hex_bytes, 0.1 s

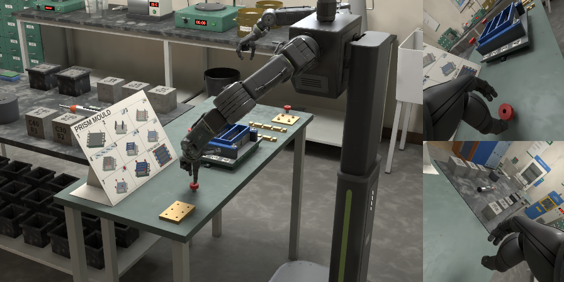R 149 734 2535, 1 100 0, -97 1 24, 27, tips 12 19 105, 20 59 105, 5 60 105, -8 34 55, -18 33 50. L -69 954 1824, 0 100 0, 20 0 -98, 44, tips 13 -11 105, 19 -67 105, 5 -68 105, -8 -33 56, -18 -33 50. Base. Camera 1815, 0 41 91, 100 1 0

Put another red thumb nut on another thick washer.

800800800800800800A8B8008008008008008008008008008008008008008008008047FC85F8008008007977F87E5801807814800800813800800800800800800800800800800
